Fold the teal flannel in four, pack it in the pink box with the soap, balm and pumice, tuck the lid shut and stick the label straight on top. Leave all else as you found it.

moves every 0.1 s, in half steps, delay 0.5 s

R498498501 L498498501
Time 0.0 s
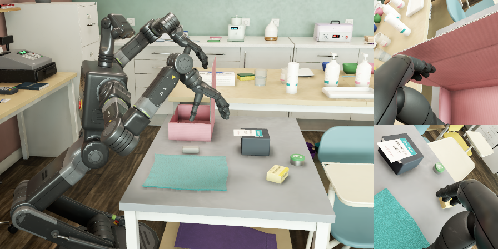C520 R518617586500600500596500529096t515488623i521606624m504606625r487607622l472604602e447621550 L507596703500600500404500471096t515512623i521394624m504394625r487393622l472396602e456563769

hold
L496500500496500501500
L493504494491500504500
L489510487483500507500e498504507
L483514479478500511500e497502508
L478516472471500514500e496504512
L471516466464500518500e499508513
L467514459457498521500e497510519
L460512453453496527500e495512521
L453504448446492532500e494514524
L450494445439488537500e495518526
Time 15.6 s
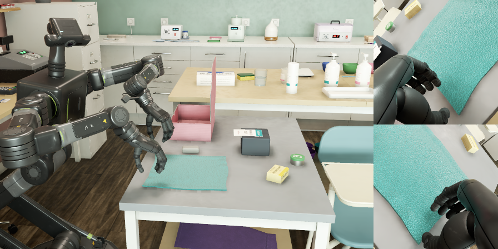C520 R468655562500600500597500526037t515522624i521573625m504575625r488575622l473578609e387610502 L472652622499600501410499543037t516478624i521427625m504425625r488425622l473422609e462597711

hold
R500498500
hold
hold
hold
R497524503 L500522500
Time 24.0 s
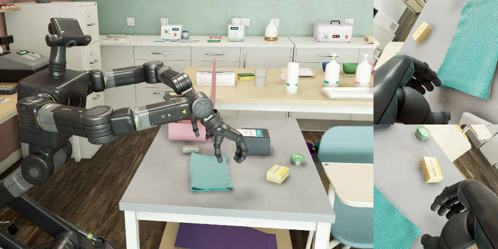C520 R534643556500600500597500526040t515519625i521575625m504574625r487575621l472577609e435606535 L510650629512599500433508574040t515481625i521426625m504425625r487425621l472423609e459605724

hold
hold
hold
hold
R494494502
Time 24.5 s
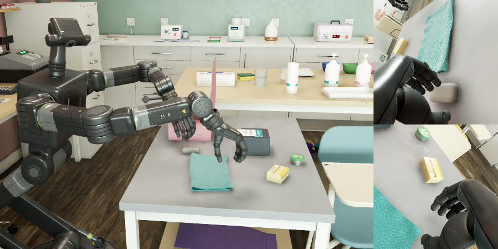C520 R534643556500600500597500526040t515519625i521575625m504574625r487575621l472577609e435606535 L494654639517598498452510587040t515481625i521426625m504426625r487425621l472423609e452607736

L497498499
hold
hold
hold
B501499500
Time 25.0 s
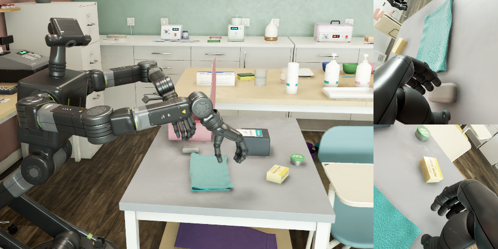C520 R534643556500600500597500526040t515519625i521575625m504574625r487575621l472577609e435606535 L494654638517599498452510587040t515481625i521426625m504426625r487425621l472423609e452607736

B507493500
B517482501
B528470501
B534463501
B535463501
L498496501 B531468501
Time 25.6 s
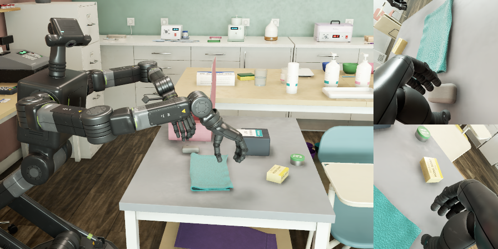C520 R534642556500600500597500526040t515519625i521575625m504574625r487575621l472577609e435606534 L494654638517599498452510587040t515481625i521426625m504426625r487425621l472423609e453607735

B521478501
B509491500
hold
R492490507
hold
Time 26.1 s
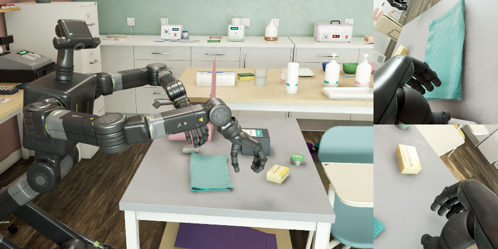C520 R549644536499600500597501526040t515519625i521575625m504574625r487575621l472577609e449606516 L509655618516599499451509587040t515481625i521426625m504426625r487425621l472423609e466607716

L504502494500500500500
hold
hold
hold
hold
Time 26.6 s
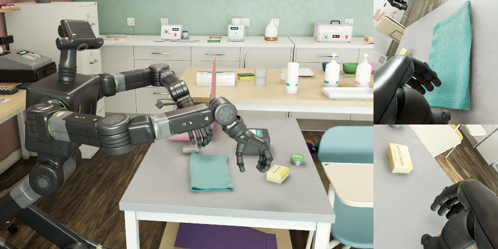C520 R549641536500600499596500526040t515519625i521575625m504574625r487575621l472577609e451605513 L510654618517598498451510587040t515481625i521426625m504426625r487425621l472423609e468607715

L496498501
hold
R497500510500496500500
R489504543500484500500
R481508581501470502500 L498500501
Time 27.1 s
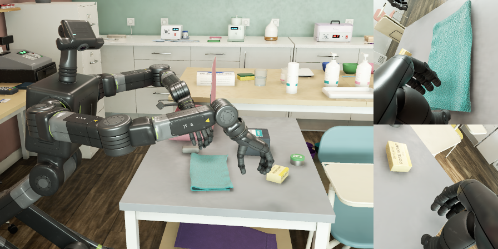C520 R550642534500600500597500526040t515519625i521575625m504574625r487575621l472577609e451606513 L510654616517598498451510587040t515481625i521426625m504426625r487425621l472423609e468607714

R476512602501464502500
R476512607503462501500
R475514605503460503500
R475514605503460503500e520510535
R476512602501462502500
R477514604501462502500
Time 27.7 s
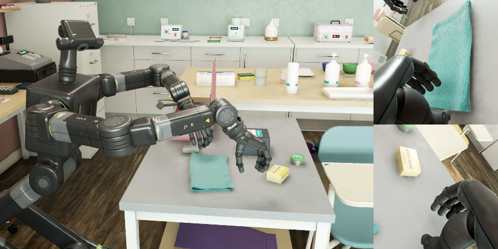C520 R548644544499600500592501538040t515519625i521575625m504574625r487575621l472577609e452608515 L510655616517598498451510587040t515481625i521426625m504426625r487425621l472423609e468607714

R476514607501460504500
R477514604503462503500
R475512605503462501500
R474512603503462501500e525508568
R476514602501460502500e524504577
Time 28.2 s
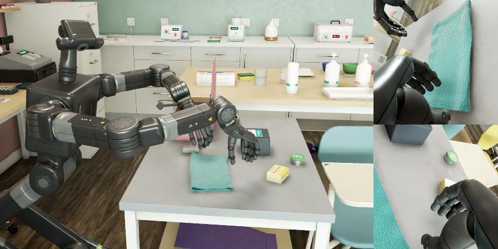C520 R543648569497600501576502565040t515519625i521575625m504574625r487575621l472577609e457610522 L510655617517598498451510587040t515481625i521426625m504426625r487425621l472423609e468607714

R478512601501462502500e521504586
R476514602503462503500e520506593
R477510595503464503500
R483508560
R491500525500490500500
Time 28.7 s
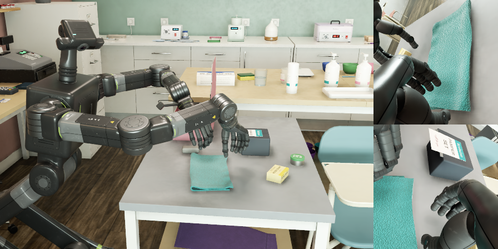C520 R537651594495600501551502586040t515519625i521575625m504574625r487575621l472577609e463613537 L510655617517598498451510587040t515481625i521426625m504426625r487425621l472423609e468607714

hold
hold
hold
hold
R497498499
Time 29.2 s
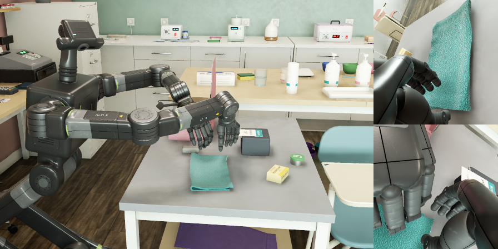C520 R533655615493600500527502596040t515519625i521575625m504574625r487575621l472577609e466614554 L510655617517598498451510587040t515481625i521426625m504426625r487425621l472423609e468607714

R499500496
hold
R499498496
hold
hold
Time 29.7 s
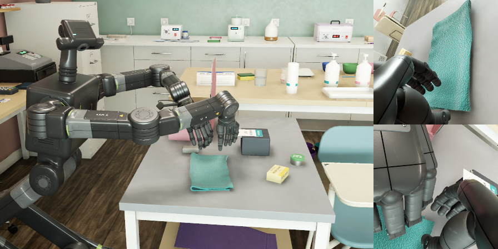C520 R533654615493600500526502597040t515519625i521575625m504574625r487575621l472577609e466614554 L510655617517598498451510587040t515481625i521426625m504426625r487425621l472423609e468607714

R496502500 L497502497500498500500
R490528502500490500500 L491528493500490500500
R485556506500482500500 L485556489500482500500
R485562506500484500500 L486560491500484500500
R492544501 L491544495
R495522498e500506500 L496522500
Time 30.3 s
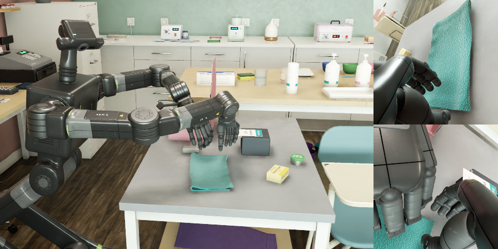C520 R534655614493600500526502597040t515519625i521575625m504574625r487575621l472577609e466614554 L510655617517598498451510587040t515481625i521426625m504426625r487425621l472423609e468607714

hold
L497502499
hold
hold
R497502499t501505500i500495500m500495500r500495500l500495500 Lt500495500i500505500m500505500r500504500l500504500
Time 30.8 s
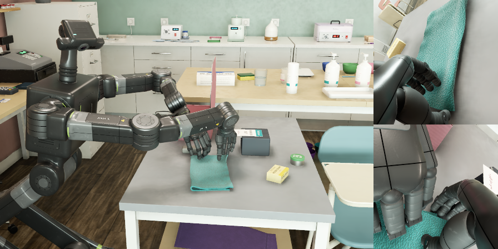C520 R532665615493600500518502598040t515519625i521575625m504574625r487575621l472577609e466619556 L508665615517598499443510582040t515481625i521426625m504426625r487425621l472423609e469613712

hold
Ri500496500m500495500r500495500l500495500 Lt500494500i500505500m500505500r500504500l500504500
R497502499502498499500t500505500i500496500m500495500r500495500l500495500 Lt501495500i500506500m500505500r500504500l500505500
Rt500505500i500496500m500495500r500495500l500495500 Lt501495500i500506500m500506500r500504500
Rt499505500i500495500m500495500r500495500l500495500 Lt500495500i500507500m500506500r500504500l500505500
Rt499506500i500495500m500495500r500495500l500495500 Lt500495500i500508500m500506500r500504500l500505500
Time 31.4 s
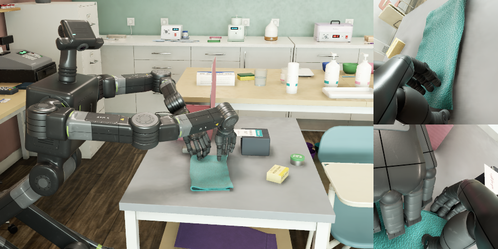C520 R532665615493600499518502598035t515521625i521571625m504571625r487571621l472573609e466619556 L508666615517598499443510582034t514478625i521428626m504429626r487428621l472426609e469613712

Rt499506500i500495500m500495500r500495500l500495500 Lt500495500i500509499m500507499r500504500l500506500
Rt499507499i500495500m500495500r500495500l500495500 Lt500495500i500505499m500507499r500504500l500506500
Rt498508499i500495500m500495500r500495500l500495500 Lt500495500m500507500r500504500l500506500
Rt498507499i500495500m500495500r500495500l500495500 Lt500495500m500506500r500504500l500506500
Rt498506500i500495500m500494500r500495500l500495500 Lt500494499m500507499r500504500l500506500
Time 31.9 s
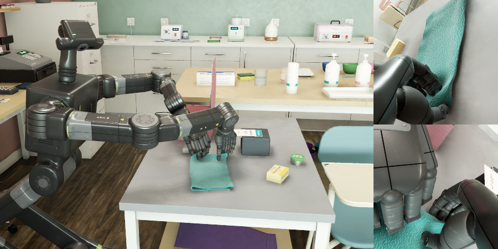C520 R532665615493600500517502599024t516524625i521564625m504563625r487563621l472565609e466619556 L509665615518598499444511582021t515471625i521433627m504436626r487434621l472434610e469614712

Rt497501500i500495500m500494500r500495500l501495500 Lt500494499m501508498r500504500l501506500
Ri500494500m500494500r500495500l501495500 Lt500494500m501503499r500504500l501506500
Ri500494499m500494499r500495500l500495500 Lr500504500l500506500
Ri500493498m500494499r500495500l500495500 Lt501494500r500504500
Rt498510497i500495498m500497498 Lt501493499r500505500
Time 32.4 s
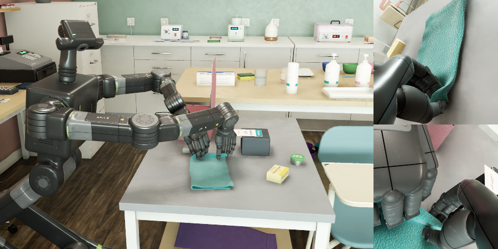C520 R532665615493600500517502599011t518530625i521557626m504555626r487555622l472557609e466619556 L509665615518598499443511582010t515464625i521436626m503442627r487441621l472443610e469614712

Rt500523493i499490496m501495497 Lt500493499r500505500
Rt501533487i498485493m501493495 Lt501487495i500508498m500507497r500501500l501495499
Rt502534485i498483492m501492495 Lt503476489i500515495m500510495
Lt505468483i500519493m501513494l500496500
Rt501532486
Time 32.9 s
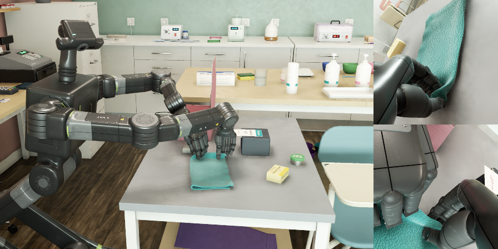C520 R531665616493600500517501599006t517529625i521551625m504549626r487548622l472550609e466619556 L509665615518598499443511582005t515459626i521436626m504442627r487447621l472451610e469614712

R499488487t501532486m501492496 L496488489
R499458466i498482492 L496458467
R501434442t501532486i498481492m500491496 L497434443e527460448
R498422425 L496422426i498516494
R496426415 L495426418
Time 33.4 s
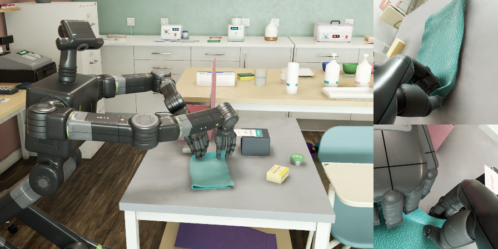C520 R531665615493600500517501599002t518533624i521552626m504549625r487547622l472549609e466619556 L509665615518598499443511582001t514456624i522438625m504442627r487448621l473446609e469614712

R497434411t501534485i497481491m501491495 L497436411
R498454404 L499454406
R498480397m500490495e488488449 L500478397e525484400
R498510397e486502449 L498510397e520498399
R499530401m497490495e484512455 L499532399
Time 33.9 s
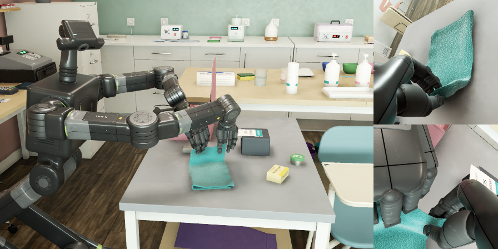C520 R532653603493600500517501599001t518534625i522551626m504548625r487547622l472549609e465613546 L508652603517598500444510582001t514456624i521439625m505442627r487448622l472446609e475606701

R497548406 L499548406
R499554410 L499554410
R498550419i495479491 L498550419
R498538430 L496542431
R497524454t501533485 L496526452
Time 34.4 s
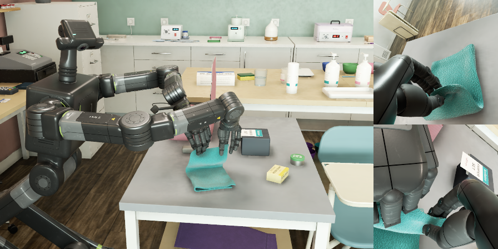C520 R532650579493600500517501599000t519534625i523551626m505548625r487547622l472549609e461612533 L508650579517599500444510582001t514456624i521439625m505442627r487448622l472446609e480603678

R497510477t502533485i496479490 L497514477
hold
hold
L498498505500500500500
hold
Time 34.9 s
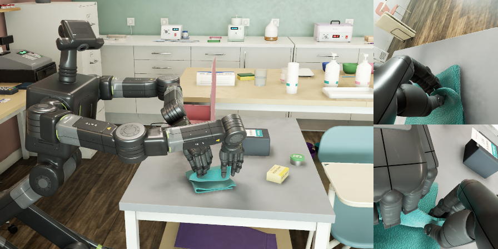C520 R532660561493600501517501599000t517535625i523551626m503546625r487547622l472549609e458617526 L508660560517599500444510582001t514456624i521439625m505442627r487448622l472446609e480610660

Lt504471484m500513494
R498496501t500521491i498489495m501500498r499507501l498506501 L497496499t503484492i499507497m499504497r500493501l499493501
R497492499t499499498i499507499m501515501r499516501l497516502 L499494496t501511500i500491500m499490499r500482501l498482502
R499490496t498484500i499520499m500522501r500526501l500525500 L499490496t502525501i500481501m500478500r500473500l500473500
R498490494t498480501m501523501r500517500 L498488494t501533501i500479501m501480500r501481499l501479499
R498486490500502500500t499483501i499517499m502519500r501508499 L498484490t500524500i500487500m500486499r501490499l502488498
